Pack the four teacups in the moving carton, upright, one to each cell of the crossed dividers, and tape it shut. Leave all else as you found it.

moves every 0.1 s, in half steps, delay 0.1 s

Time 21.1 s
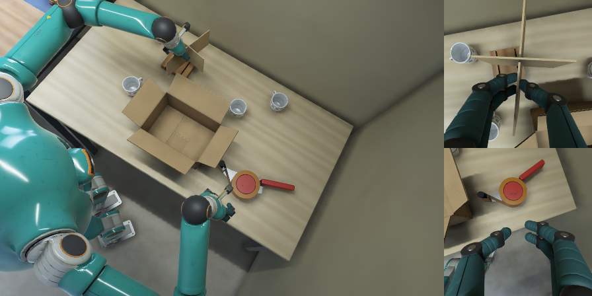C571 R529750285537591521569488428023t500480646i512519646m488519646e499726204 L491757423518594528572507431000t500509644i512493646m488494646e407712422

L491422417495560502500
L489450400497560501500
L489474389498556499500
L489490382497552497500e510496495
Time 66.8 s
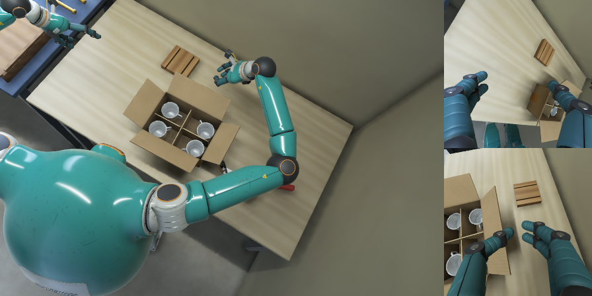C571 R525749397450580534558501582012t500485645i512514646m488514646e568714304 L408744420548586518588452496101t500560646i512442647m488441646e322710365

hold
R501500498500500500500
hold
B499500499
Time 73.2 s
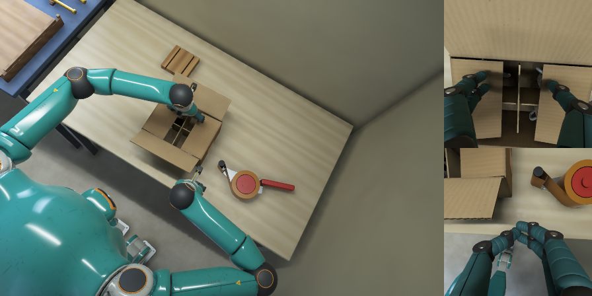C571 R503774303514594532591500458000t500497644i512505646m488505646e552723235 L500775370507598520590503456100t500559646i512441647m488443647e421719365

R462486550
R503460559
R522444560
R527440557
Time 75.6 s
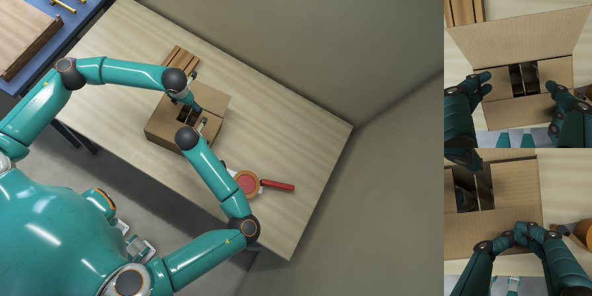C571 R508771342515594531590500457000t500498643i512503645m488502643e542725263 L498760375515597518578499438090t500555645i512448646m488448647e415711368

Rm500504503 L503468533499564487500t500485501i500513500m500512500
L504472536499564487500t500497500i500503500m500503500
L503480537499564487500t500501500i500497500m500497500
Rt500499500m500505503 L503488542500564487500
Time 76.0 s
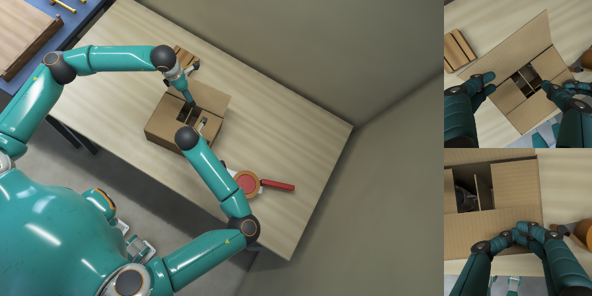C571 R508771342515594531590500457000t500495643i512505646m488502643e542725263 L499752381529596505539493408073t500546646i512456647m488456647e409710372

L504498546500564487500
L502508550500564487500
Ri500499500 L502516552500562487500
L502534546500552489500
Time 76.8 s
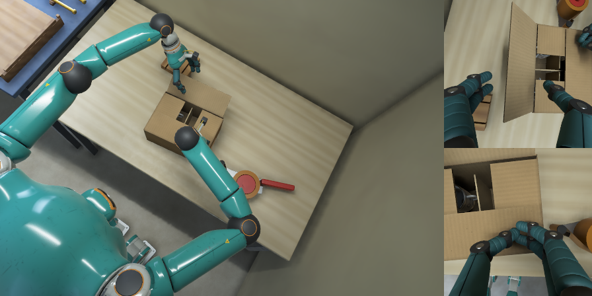C571 R508771342515594531590500457000t500495643i512505646m488502643e542725263 L500762397536590476461491408085t500552645i512449646m488449647e419714366

Ri500499500 L483516466
Rt500499501 L482490463
L485474466
L483462459
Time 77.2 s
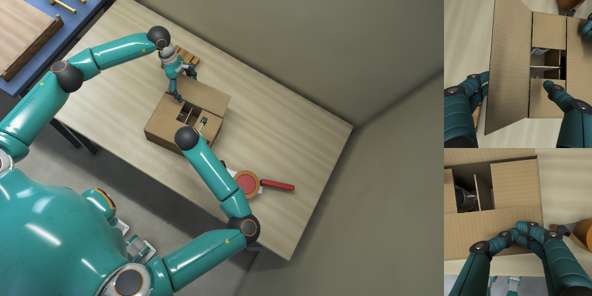C571 R508771342515594531590500457000t500494643i512504646m488502643e542725263 L497767390536590477461492408085t500552645i512449646m488449647e409720371

Rt500499500 L477460447
L471468436
L469482430i500504501
L470504431497502501500
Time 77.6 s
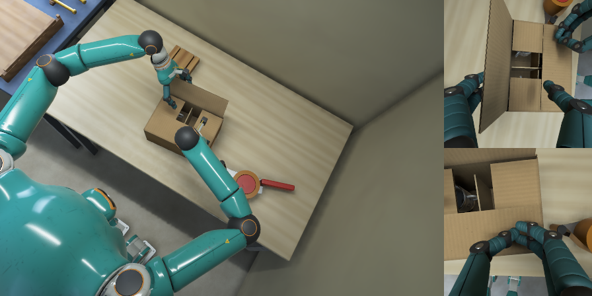C571 R508771342515594531590500457000t500494643i512504646m488502643e542725263 L492759379536590477461492408088t500552645i512446646m488448646e399719374

L470524431i500505500m500504500
L476542444i500504500
L483556459i500501500m500507501
L493556478i500499500m500508501
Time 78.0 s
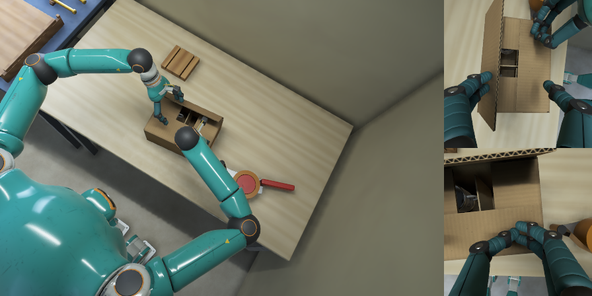C571 R508771342515594531590500457000t500494643i512504646m488502643e542725263 L486762365536590477461492408087t500552645i512450646m488444646e391722376

L502548494
L506530502m500508501
Rm500506504 Li500499500
hold
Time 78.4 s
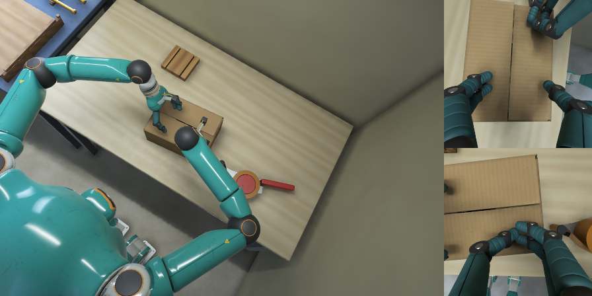C571 R508771342515594531590500457000t500494643i512504646m488502643e542725263 L485770363536590477461492408086t500552645i512450647m488449646e389726375

Lm500505502
R500512500 Lt500497500i500503500m500508501
R503494499 Lt500489500i500512500m500514500
R508470497 L502504501t500488500m500512500
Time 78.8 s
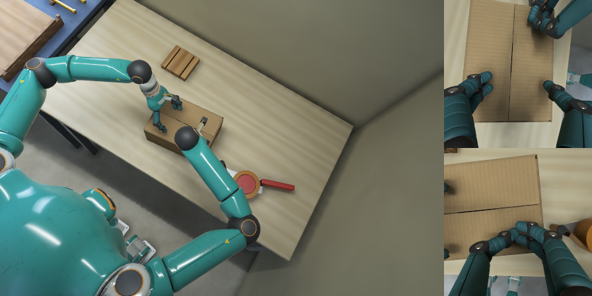C571 R508771342515594531590500457000t500494643i512504646m488502643e542725263 L485770363536590477461492408085t500552645i512450647m488450647e389726375

R517440489501498498500t500499500 L502486501i500512500m500512500
R525418479501494498500 L500460500t500495500i500511500m500512500
R535412460500486494500t500507496i500494497m500494497 L500428500t500497500i500505500
R547420437498478489500t500517490i500486493m500485492 L505408498t500496500i500505500m500505500
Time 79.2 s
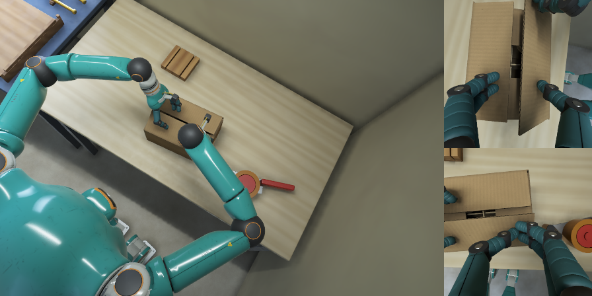C571 R511759340515594531591499459000t500493643i512504646m488507647e545718261 L485766363536590476461492408061t500540645i512463647m488461647e390724376

R558436421496474483500t500522486i500482490m500481489 L536416484500490504500t500495500i500503500m500504500
R564456411496472483500t500515492i500487494m500488494 L570440467503476510500t500495500
R568484406496470483500t500507497i500493497m500494498 L597468451507468511500t500495500
R570506405494470483500t500499500i500499499m500499500 L610486445508462512500t500491499i500508499m500507499
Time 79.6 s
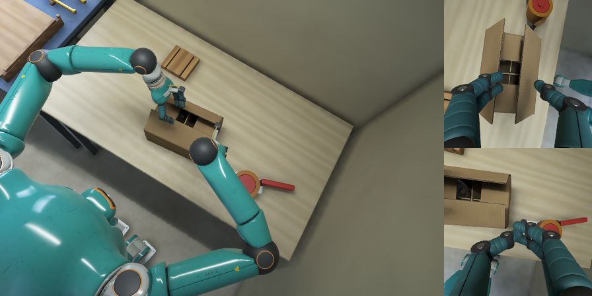C571 R523744324520592533596488476000t500499640i512500644m488502644e551708242 L493749359535592480469491405051t500535646i512468647m488467647e400714374

R562520414493474485500t500494503i500504501m500504502 L614502442507460511500t500498500i500501500m500501500
R550524429496480488500t500494502 L611512444507460509500
R536522450497486490500i500503501 L600522450508464507500
R525516467498490493500 L586526458507470505500
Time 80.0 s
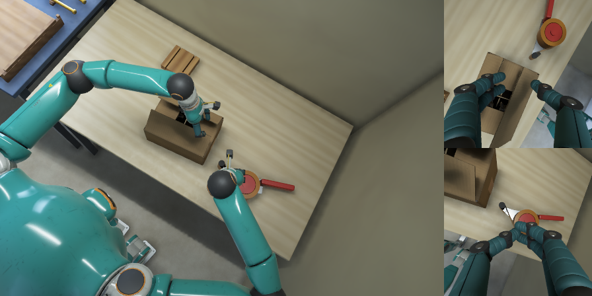C571 R537748305524591534597476496000t500495642i512503645m488505645e553704217 L517748347530595495498495400043t500531645i512471647m488470646e426708362

R513510483497494497500t500501499i500498499m500498499 L563524470506476502500
R504502495498498499500t500513493i500490495m500489495 L539518481504484501500
Rt500495502i500500501m500500501 L520510493502492501500
Rt500494503
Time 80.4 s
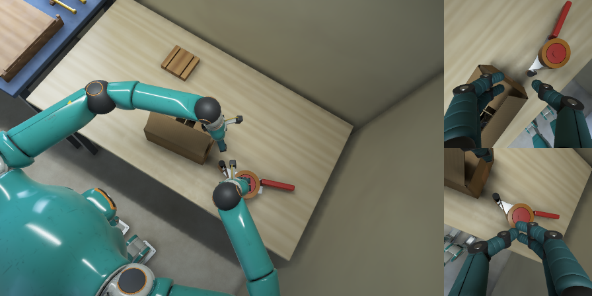C571 R541750301525591534596473502000t500494642i512503645m488504645e551702210 L531753340527596504517500401045t500532645i512470647m488469647e441706347

hold
Rt500497502m500501501
Rt500500501
Rt500497500 B504500492
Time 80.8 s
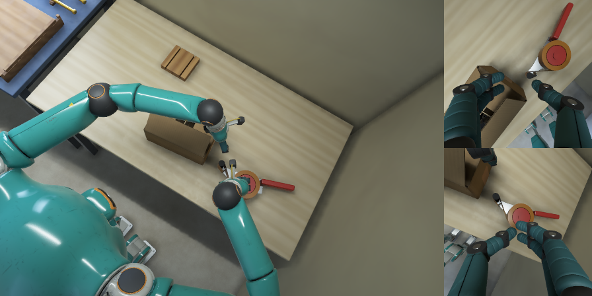C571 R541750301525591534596473501000t500489644i512504647m488505647e551702210 L532753339527596505518500402045t500532645i512470647m488469647e442706346

Rt500508496i500491496m500491496 B513499477
Rt500518490i500484492m500484492 B522498460
Rt500524486i500480489m500480489 B529496447
Rt500518490i500485492m500486492 B533496438
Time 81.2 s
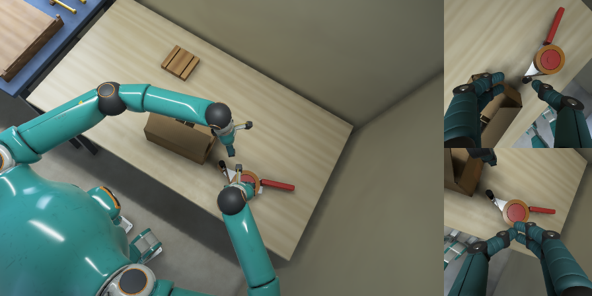C571 R547749296528591532596472495000t500493643i512500645m488500645e552702205 L541753335528596503511500401045t500532645i512469647m488469647e452706348

Rt500510494i500491495m500492495 B535496434
Rt500503498i500497498m500497498 B534496437
Rt500497501i500502501m500502501 B530496444
R500502500t500494502i500504502m500504502 B523497455
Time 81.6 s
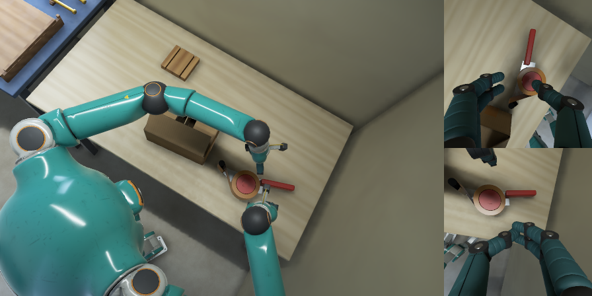C571 R565750280533591526593473477000t500494642i512499644m488499644e552702190 L566753320527596498492500400045t500532645i512469647m488469647e481706350

B515498470
B507499487
Rt500502499i500499499m500499499 L496498499
Rt500513494i500490495m500490495
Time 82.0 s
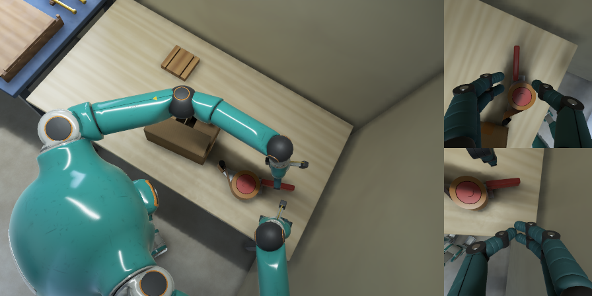C571 R573750271535591523591473467000t500489644i512502646m488503646e551702182 L579754310527596495482500402045t500532645i512469647m488469647e497706348

Rt500522488i500483490m500483490
Rt500519490m500485492
Rt500511495i500491495m500491496
Rt500504499i500497499m500497499
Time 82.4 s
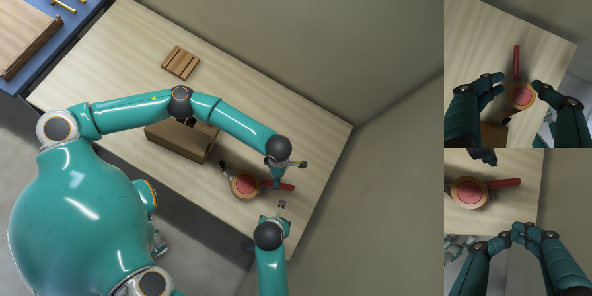C571 R572750271536591523591473468000t500495641i512499644m488499644e551702182 L578754310527596495482500402045t500532645i512469647m488469647e496706348

Rt500497501i500501501m500502501
Rt500494502i500504502m500504502
Ri500503501
L500502500t500497500i500503500m500503500
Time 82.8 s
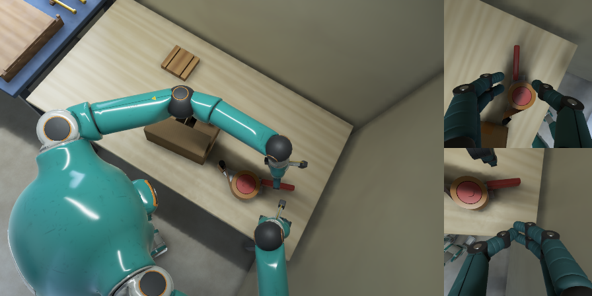C571 R573750271536591523591473468000t500491643i512501646m488502645e551702183 L578754310527596495482500402045t500532645i512469647m488469647e496706348

Rt500502499i500499499m500498499 L499518502t500495500i500505500m500505500
Rt500513494i500490495m500490495 L499538502i500505500
Rt500522488i500483490m500483490 L499560504t500499500i500501500m500501500
L498578506t500493498i500505499m500505499
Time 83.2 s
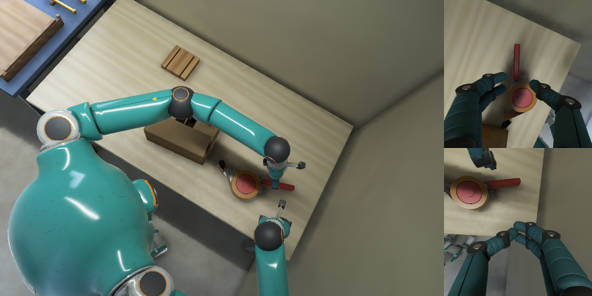C571 R573750271536591523591473468000t500493642i512500645m488500645e551702183 L578759310527596495482500402037t500528645i512474647m488473646e496708349

Rt500511494i500491495m500491495 L498588506t500498500i500502500m500502500
Rt500503498i500496498m500497498 L498592506500498500500t500494499i500505499m500504499
Rt500497502i500501501m500502501 L498592506t500501501i500500501m500500501
Rt500494503i500504502m500504502 L499588504
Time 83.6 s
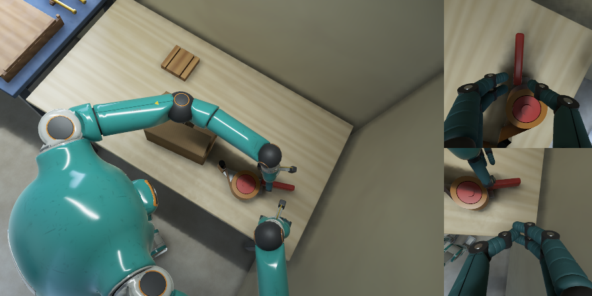C571 R573750271535591523591473468000t500494641i512500644m488500644e551702183 L577779312527596495483500401030t500523645i512477646m488476646e495718349

Rt500495502 L499576504
L499560502i500499500
Rt500502499i500498499m500498499 L500546500t500501500
Rt500513494i500490495m500490495 L500534500
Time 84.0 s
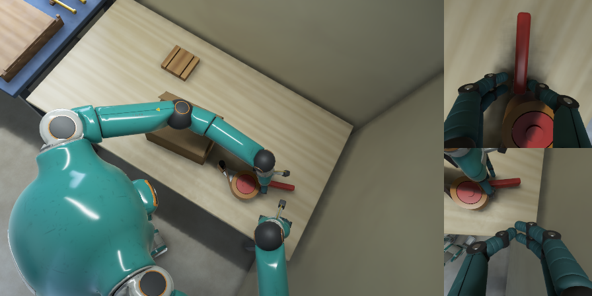C571 R573750271536591523591473468000t500489644i512503646m488503646e551702183 L577794312527596495483500402032t500525645i512476647m488475647e494727347

Rt500522488i500483490m500483490 L498520499
Rt500519489i500485491m500485491 L500506500
Rt500511494i500491495m500491495
Rt500503499i500496499m500497499
Rt500497501i500501501m500502501 Lt500497500i500504500m500504500
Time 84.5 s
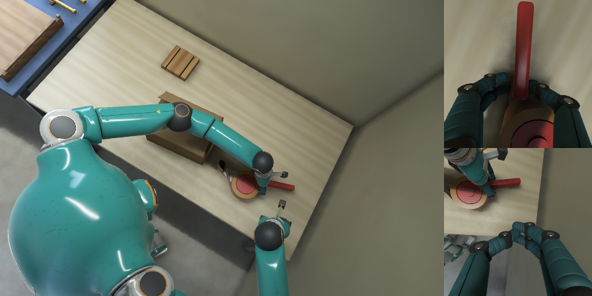C571 R573750271536591523591473468000t500495641i512499644m488499644e551702183 L577798312527596495483500402033t500526645i512475647m488475647e494730346

Rt500494502i500504502m500504502 L503496499t500495500i500506500m500506500
L503494497
Lt500495500i500506500m500506500
Rt500502499i500499499m500499499 L501498498t500495500i500506500m500506500
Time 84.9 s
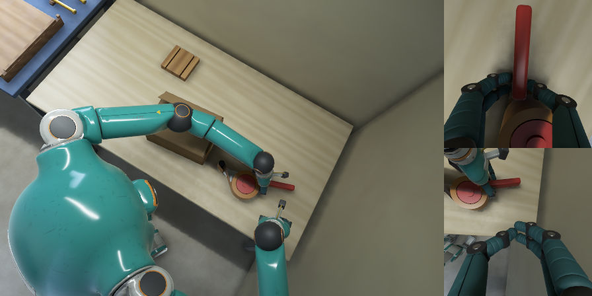C571 R573750271536591523591473468000t500490643i512503646m488503646e551702183 L578797312527596495483500402024t500521645i512480647m488480647e494729346

Rt500513494i500490495m500490495 Lt500495500i500506500m500506500
Rt500522488i500483490m500483490 Lt500499500i500501500m500502500
Rt500519490m500485492 Lt500495498i500504498m500505498
Rt500510495i500491496m500491496 L500498500t500490496i500507497m500508497
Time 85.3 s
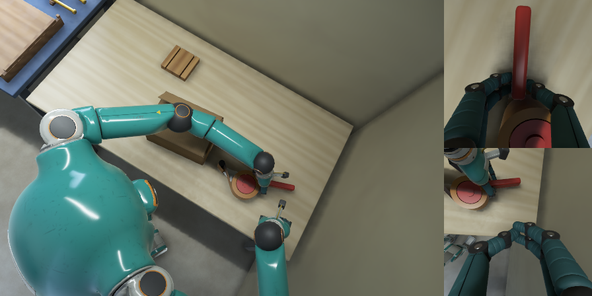C571 R573750271536591523591473468000t500495641i512499644m488499644e551702183 L578797312527596496483500401020t500520646i512483647m488483648e494729346

Rt500503499i500496499m500496499 L496482500t500486494i500510496m500511495
Rt500497501i500501501m500501501 L490462503
Rt500494502i500503501m500504501 L483444504t500486495i500510497m500511496
Ri500503501m500503501 L477432504
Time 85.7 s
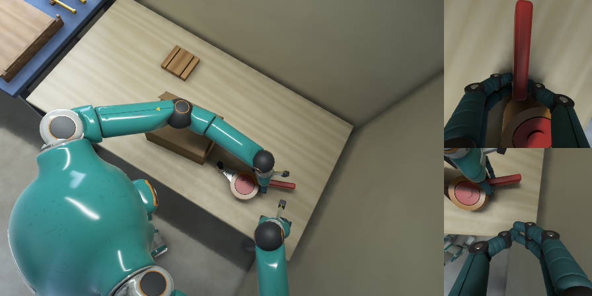C571 R573750271535591523591473468000t500493642i512501645m488501645e551702183 L576792312527596496483500401017t500519646i512485646m488485647e494727348

L473426505i500508498
Rt500501499i500499499m500498499 L466430506
Rt500512494i500490495m500490495 L459434506
Rt500521489i500483491m500483491 L454440508
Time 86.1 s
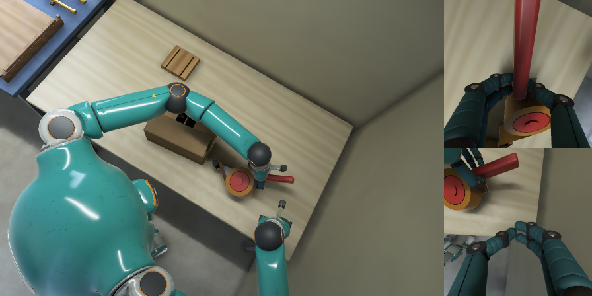C571 R573750271535591523591473468000t500491643i512502645m488502645e551702182 L570776313528596496483501401017t500519646i512485646m488485647e492720357

L450444509e477482543
Rt500511495i500491496m500491496 L445448509
Rt500504498i500496498m500497498 L441456510498500499500
Rt500497501i500501500m500502500 L441462510500500496500
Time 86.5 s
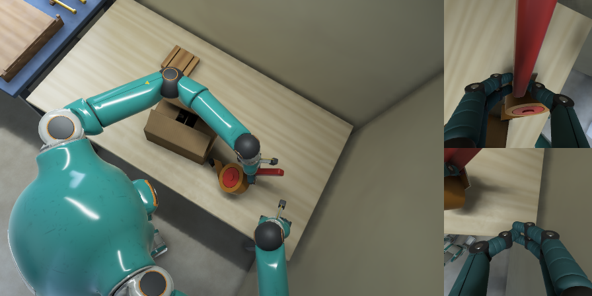C571 R573750271535591523591473468000t500495642i512499644m488499644e551702182 L558765315528596496483500401017t500519646i512485646m488485647e487715367

Rt500494502i500504501m500504501 L452472509500500496500
L466480506497500497500
Ri500502501m500502501 L481490504
Rt500502500i500498500m500498500
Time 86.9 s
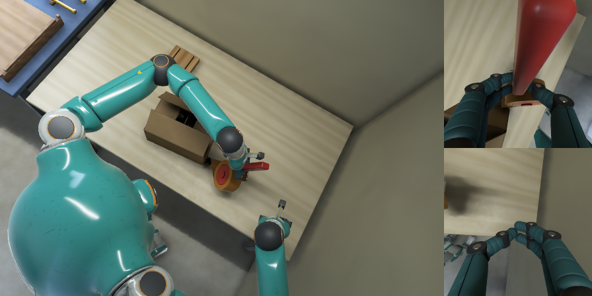C571 R573750271535591523591473468000t500490643i512503645m488503645e551702182 L549759317532594495483500401017t500519646i512485646m488485647e481712376

Rt500513494i500490495m500490495 Lt500485494
Rt500522488i500483490m500483491
Rt500494503i500512502m500511502 L500496500t500482492i500509497m500511495
Rt500483503i500517502m500517502 L503480508499498497500t500474487i500516494m500518492
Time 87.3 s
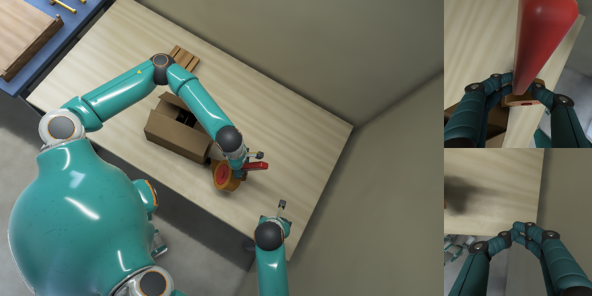C571 R573750271535591523591473468000t500495642i512499644m488500644e551702183 L549759317532595494483500401017t500519646i512485646m488485647e480712376

Rt500476503i500523502m500523502 L510458519498494493500t500471485i500519493m500521491
Rt500471502i500525502m500525502 L520434533497490486500
R499500502t500471500i500528501m500528501 L524414543494488481500m500521490
R499500519502498501500t500471500i500533501m500533501 L528398549495484479500i500519492
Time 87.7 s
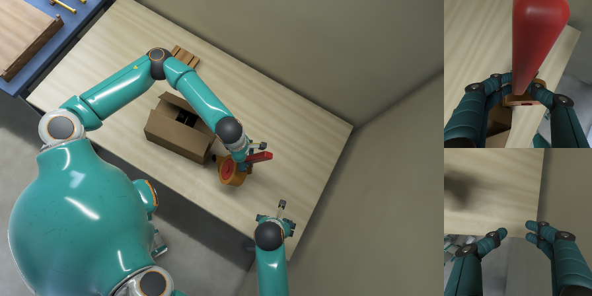C571 R573750271535591523591473468039t500469646i512524647m488524647e551702183 L552749322540591495489499401016t500518645i512485646m488485647e478709379

R497498542506494502500t500474500i500534500m500534500 L531394554495482479500
R496498567509490504500t500473500i500528500m500529500 L537396561493482478500
R495496588513488505500t500477500i500520500m500521500 L542404569494482476500
R495496603515486506500t500486500i500514499m500514499 L548422582496482477500
